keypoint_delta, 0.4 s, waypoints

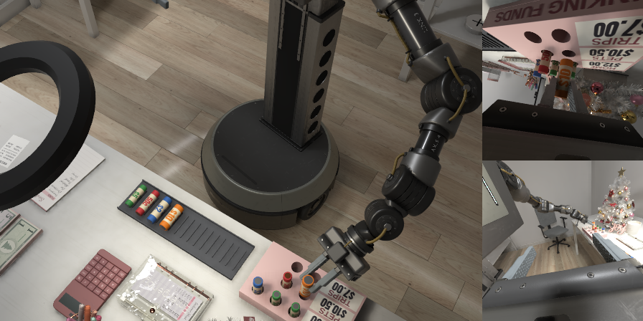R -143 842 1095, 73 11 -68, -68 -5 -74, 110. L 153 1102 450, -70 57 -43, 52 0 -85, 24. Camera 1209, 0 82 57, 100 0 0

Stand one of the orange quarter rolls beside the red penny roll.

R500500501500500500500500500 L500505501488501520513502479
